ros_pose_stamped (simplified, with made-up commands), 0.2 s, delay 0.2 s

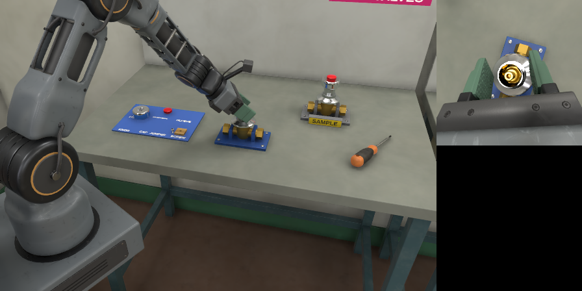R 607 -22 917, 58 -44 -69, -61 -79 0, 52. Base. Camera -95 -588 1430, 59 57 -57, 68 -73 -2
pose: {position: {x: 0.6072, y: -0.0221, z: 0.9165}, orientation: {x: 0.870, y: -0.295, z: 0.374, w: 0.126}}
gripper: {position: 0.0521}
base: {forward: 0.0000, left: 0.0000, turn_left: 0.000}

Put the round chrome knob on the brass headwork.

pose: {position: {x: 0.5951, y: 0.0023, z: 0.9430}, orientation: {x: 0.879, y: -0.271, z: 0.373, w: 0.118}}
gripper: {position: 0.0661}
base: {forward: 0.0001, left: 0.0000, turn_left: 0.000}
